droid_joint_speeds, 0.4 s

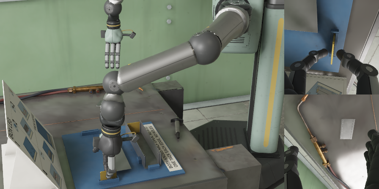R joints 110 6 -112 82 -73 23 76, 559 -3 654, 0 0 -100, 0 100 0, 126, tips 0 -75 145, 23 74 147, 0 74 147, -23 74 147. L joints 94 75 -116 68 -63 12 18, 482 646 511, 12 -3 -99, -38 92 -8, 16, tips 0 19 145, 23 -104 128, 0 -15 146, -23 -103 129. Torso joints 402. Base. Camera 238 1800 1330, 10 -90 -42, -99 -11 -1

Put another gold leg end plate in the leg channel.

[0.00, 0.00, 0.00, 0.00, 0.00, 0.00, 0.00, 0.00, 0.000, 0.000, 0.000, 0.000, 0.000, 0.000, 0.000, 0.000, 0.000, 0.000, 0.000, 0.000, 0.00, 0.00, 0.00, 0.00, 0.00, 0.00, 0.00, 0.96, 0.000, -0.021, 0.001, 0.000, 0.000, 0.000, 0.000, 0.025, -0.005, 0.000, 0.000, 0.000, 0.000, 0.000, 0.000, 0.000]
